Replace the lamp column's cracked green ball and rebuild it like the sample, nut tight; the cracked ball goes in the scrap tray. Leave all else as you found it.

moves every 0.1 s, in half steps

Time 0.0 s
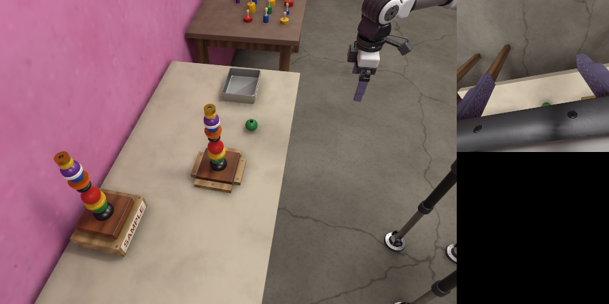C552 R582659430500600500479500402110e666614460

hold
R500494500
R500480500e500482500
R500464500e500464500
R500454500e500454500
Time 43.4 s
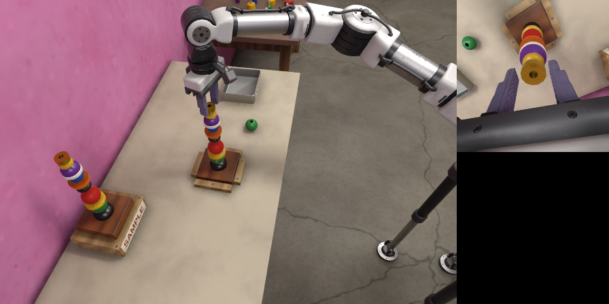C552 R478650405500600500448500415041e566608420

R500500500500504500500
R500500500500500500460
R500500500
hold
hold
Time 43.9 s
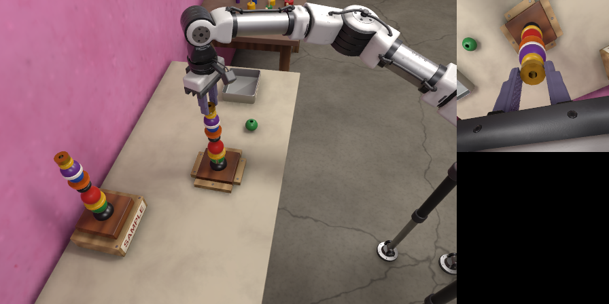C552 R478650405500600500448500415031e566608420

hold
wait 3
R499500502500460500500
R499500502502420501500e500502500
R499500502502400501500
R499500502502398501500
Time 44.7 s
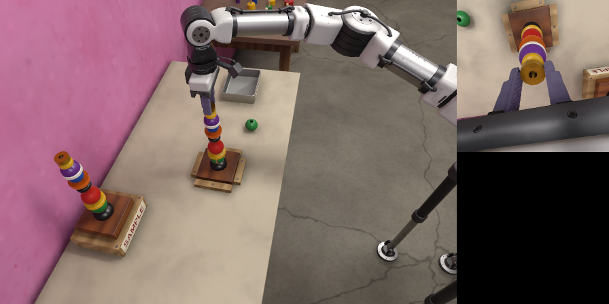C552 R478650405500600500490500400030e566609420

R501498503502398501500e499504502
R501498503502398501500
R499498502502398501500
R499498502501398503500e502500501
R499498502501398503500
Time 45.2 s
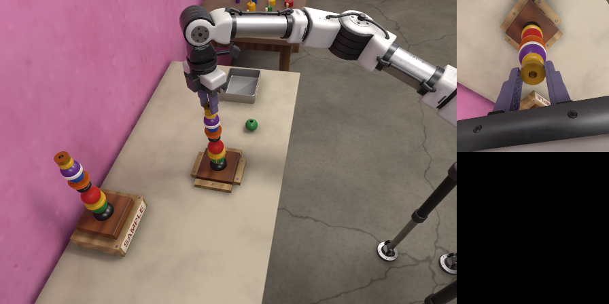C552 R478650405501600499573499431030e565610420

R501496503501398503500
R499496502503398504500e499502502
R499496502503396504500
R499496502501396503500
R500496500501398503500e499502502
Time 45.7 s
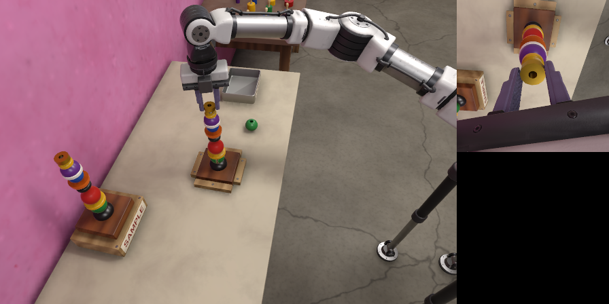C552 R478650405501600500599499516030e565612420

R500496500501398503500
R500496500501404503500e502496501
R500496500501438503500
hold
R499498502500496500500
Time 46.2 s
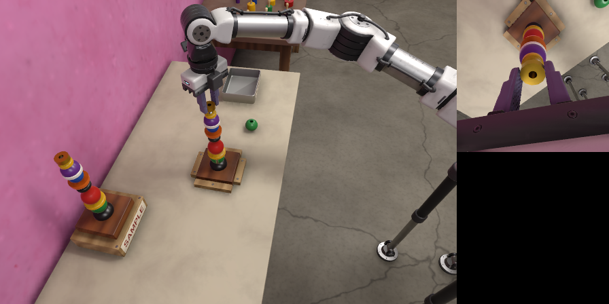C552 R478650405500600500570500572030e565612420

hold
hold
R500484500
R501470498
R503474481500496500500
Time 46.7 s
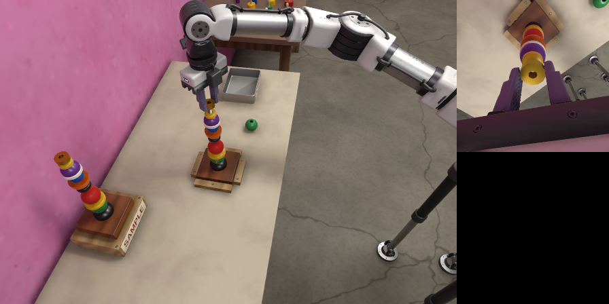C552 R478647405500600500569500572030e565610419

R504492460500492500500
R506512434500484500500
R508524415500480500500e492510494
R510534402500476500500e487512489
R510540398500476500500e485518486
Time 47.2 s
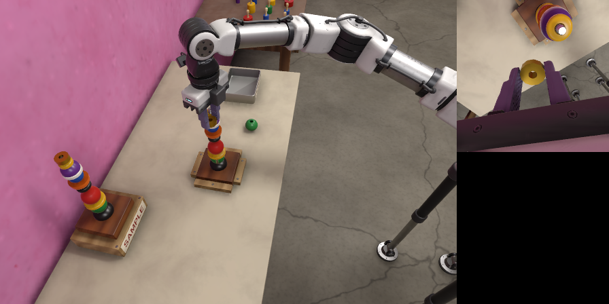C552 R480650388500600500558500581030e563612417

R509546395500474500500e479522479
R510550398500474500500e477524475
R511552401498474499500e476526472
R510554402498476499500e474524467
R509556404500476500500
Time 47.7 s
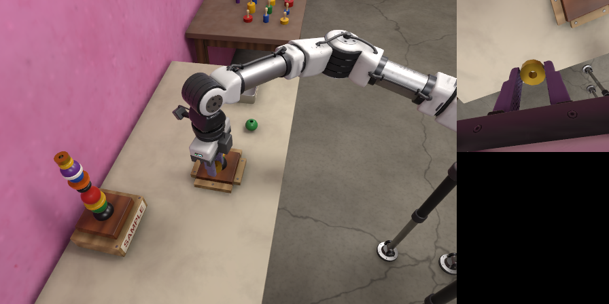C552 R482663362500600500538500592030e557618411

R508560406500474500500
R508564411500474500500
R508568412500474500500e476530457
R508572415499476502500
R508576419499476502500
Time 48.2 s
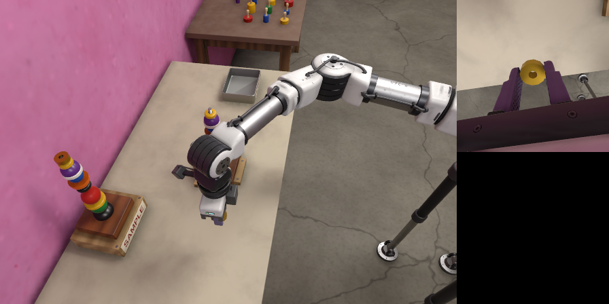C552 R484680338500600500516500599030e550626400

R508582426498474499500
R504586433500474500500
R504592446500474500500e488542461
R505594458499476502500e494540472
R502586474499480502500e498540481
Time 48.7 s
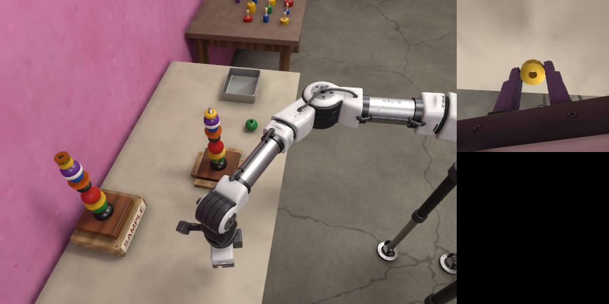C552 R486703322500600500493500600030e546638389

R502574483500486500500e501538485
R500556491500492500500e500528487
R499544497
R499530502
R500520500
